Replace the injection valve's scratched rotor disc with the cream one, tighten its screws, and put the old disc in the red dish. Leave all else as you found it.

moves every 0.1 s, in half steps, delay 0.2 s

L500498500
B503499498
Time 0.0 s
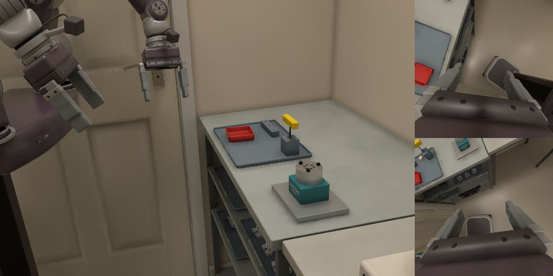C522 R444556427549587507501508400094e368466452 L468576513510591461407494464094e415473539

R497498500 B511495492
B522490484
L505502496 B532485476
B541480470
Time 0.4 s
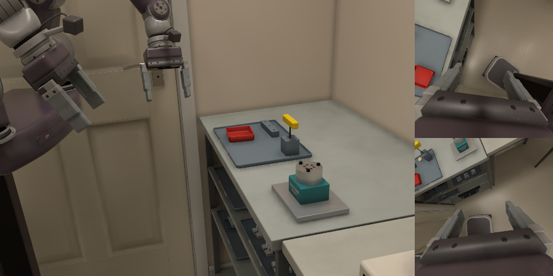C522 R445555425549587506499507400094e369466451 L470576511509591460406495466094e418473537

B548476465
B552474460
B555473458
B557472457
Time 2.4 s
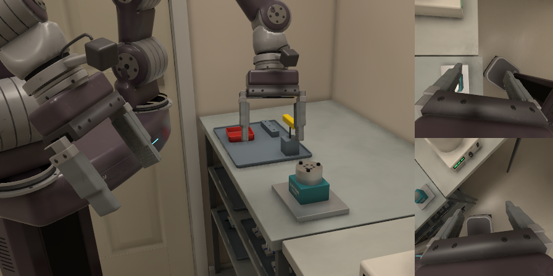C522 R474556359548587490467508406094e411466408 L526576432495592460400494498094e485474474

L539516592509542477500
L546520607513548475500
L544520610515548476500
L539518610515550479500
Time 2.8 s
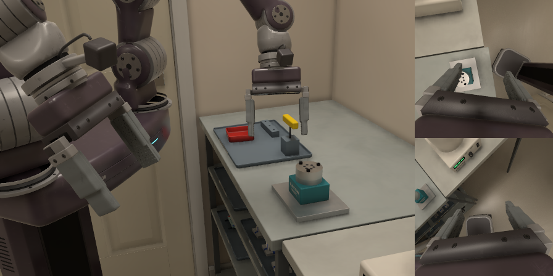C522 R474556359548587490467508406094e411466408 L532579445498593465402505519094e487474477

L535518609518550481500
L535520609519550484500
L534520611518550486500
L528520611518550488500
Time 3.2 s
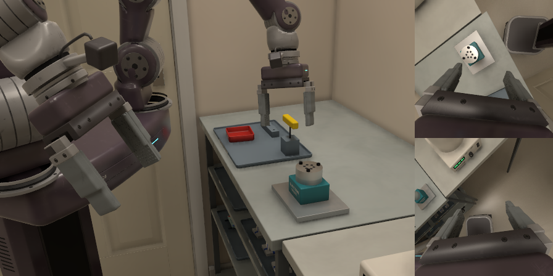C522 R474556359548587490467508406094e411466408 L541583469502597475418515555094e492476483

L524518611519550491500
L522518610519552494500
L521516608519550494500
L516516600517546497500
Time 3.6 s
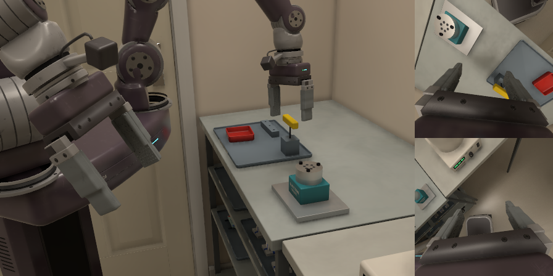C522 R474556359548587490467508406094e411466408 L547587493502599487446512583094e498480491

L511514587514540501500
L507508562512528501500
L503504537507516500500
L501502516504508501500
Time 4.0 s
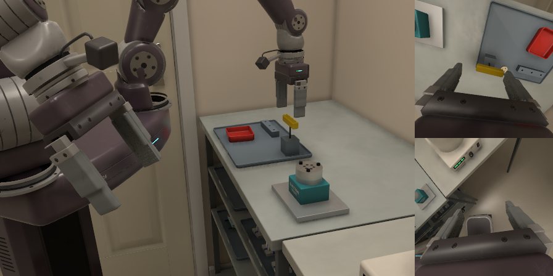C522 R474556359548587490467508406094e411466408 L550590514500600497476503597094e503485499

hold
L500498500501500498500
hold
hold
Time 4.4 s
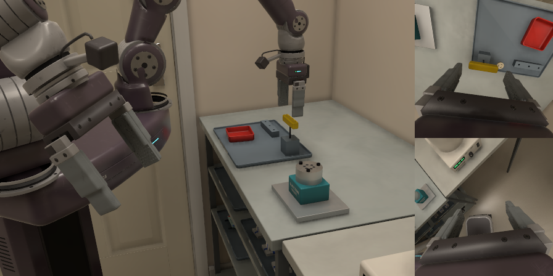C522 R474556359548587490467508406094e411466408 L551591517500600500481500598094e504486501

hold
hold
L497496498
hold
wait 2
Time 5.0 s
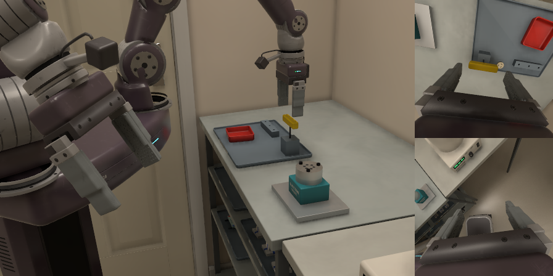C522 R474556359548587490467508406094e411466408 L551591517500600500481500598094e503486501

L501516498
L503536500
L502544501
L500542500
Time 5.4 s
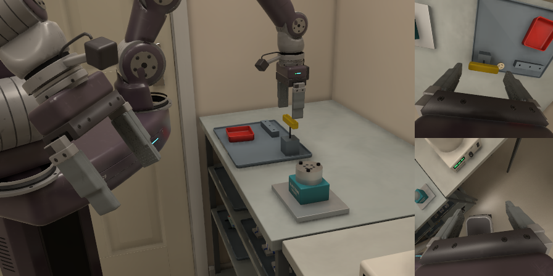C522 R474556359548587490467508406094e411466408 L551593517500600500481500598094e504486501

L498530499
L498516499
L498506499
hold
